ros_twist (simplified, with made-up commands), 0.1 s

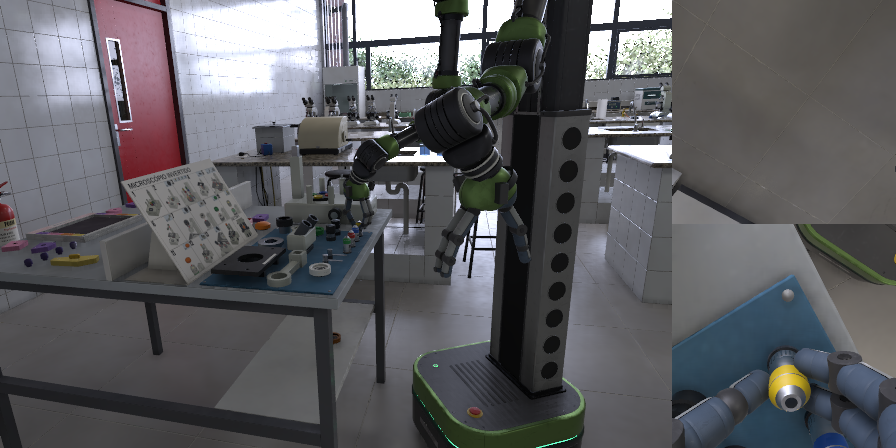R 426 -153 37, -3 4 -100, -58 82 5, 13, tips 0 -15 145, 12 14 147, -12 15 147. L 443 594 175, 0 0 -100, -100 0 0, 126, tips 0 75 145, 12 -74 147, -12 -74 147. Base. Camera 840 1204 438, -23 -93 -27, -97 25 -4

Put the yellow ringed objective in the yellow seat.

right_twist: {linear: {x: 0.000, y: 0.002, z: 0.028}, angular: {x: 0.00, y: 0.00, z: 0.00}}
right_gripper: {position: 0.000}
right_thumb: {thumb_x: 0.000, thumb_y: 0.000, thumb_z: 0.000}
right_index: {index_x: 0.000, index_y: 0.000, index_z: 0.000}
right_middle: {middle_x: 0.000, middle_y: 0.000, middle_z: 0.000}
left_twist: {linear: {x: 0.000, y: 0.000, z: 0.000}, angular: {x: 0.00, y: 0.00, z: 0.00}}
left_gripper: {position: 0.126}
left_thumb: {thumb_x: 0.000, thumb_y: 0.000, thumb_z: 0.000}
left_index: {index_x: 0.000, index_y: 0.000, index_z: 0.000}
left_middle: {middle_x: 0.000, middle_y: 0.000, middle_z: 0.000}
cmd_vel: {linear: {x: 0.000, y: 0.000}, angular: {z: 0.00}}
